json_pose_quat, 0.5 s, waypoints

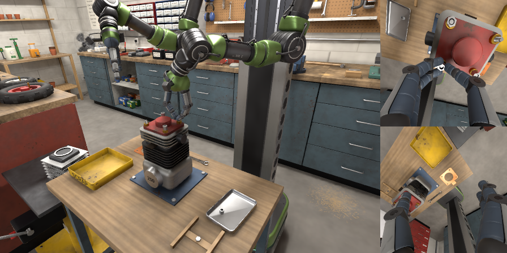R 535 -335 385, 0 0 -100, -59 -81 0, 126, tips 0 -75 146, 12 74 147, -12 74 147. L 511 -65 258, 7 3 -100, 20 -98 -1, 0, tips 0 9 144, 12 -9 146, -12 -9 146. Base. Camera 1027 395 549, -70 -56 -44, -61 79 -4
{"right": {"position": [0.535, -0.335, 0.385], "rotation": [0.000, 0.951, -0.310, 0.000], "gripper": 0.126, "thumb": [0.000, -0.075, 0.146], "index": [0.012, 0.074, 0.147], "middle": [-0.012, 0.074, 0.147]}, "left": {"position": [0.511, -0.065, 0.258], "rotation": [0.010, -0.994, -0.099, -0.035], "gripper": 0.000, "thumb": [0.000, 0.009, 0.144], "index": [0.012, -0.009, 0.146], "middle": [-0.012, -0.009, 0.146]}, "base": [0.000, 0.000, 0.000]}

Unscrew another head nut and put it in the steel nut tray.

{"right": {"rotation": [0.000, 0.951, -0.310, 0.001]}, "left": {"position": [0.512, -0.064, 0.260], "rotation": [-0.001, -0.915, -0.403, -0.001], "thumb": [0.000, -0.001, 0.139], "index": [0.012, -0.003, 0.144], "middle": [-0.012, 0.000, 0.142]}}
